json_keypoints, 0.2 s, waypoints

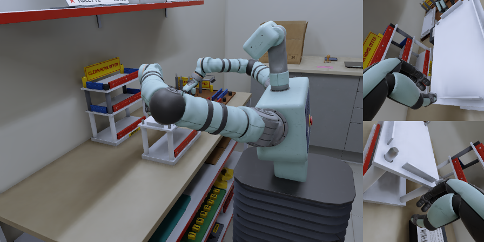R 511 -197 1032, 10 -4 -99, 60 80 3, 16, tips 13 25 104, 18 53 105, 4 53 105. L 525 139 1107, 13 4 -99, -61 79 -5, 17, tips 13 -25 105, 18 -54 106, 4 -54 106. Base. Camera -48 994 1507, 41 -82 -40, -90 -43 -5
{"right": {"points": [498.6, -192.7, 1151.1, 500.2, -211.7, 1031.3, 521.6, -183.2, 1032.4], "thumb": [13.0, 25.1, 104.4], "index": [17.6, 53.3, 105.4], "middle": [3.6, 53.3, 104.9]}, "left": {"points": [509.6, 134.8, 1226.3, 514.0, 153.4, 1106.5, 536.5, 124.6, 1108.4], "thumb": [12.7, -24.8, 104.8], "index": [17.6, -54.0, 105.7], "middle": [3.7, -54.1, 105.7]}, "base": [0.0, 0.0, 0.000]}

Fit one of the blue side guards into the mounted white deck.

{"right": {"points": [499.0, -194.0, 1108.5, 500.2, -213.0, 988.7, 522.0, -184.6, 989.7], "thumb": [13.0, 25.2, 104.4], "index": [17.6, 53.2, 105.4], "middle": [4.3, 53.4, 105.0]}, "left": {"points": [517.6, 132.9, 1234.0, 517.7, 150.0, 1113.8, 545.1, 125.4, 1116.0], "thumb": [12.7, -24.2, 104.7], "index": [17.6, -53.9, 105.7], "middle": [3.7, -54.2, 105.6]}, "base": [-0.1, 0.1, 0.000]}
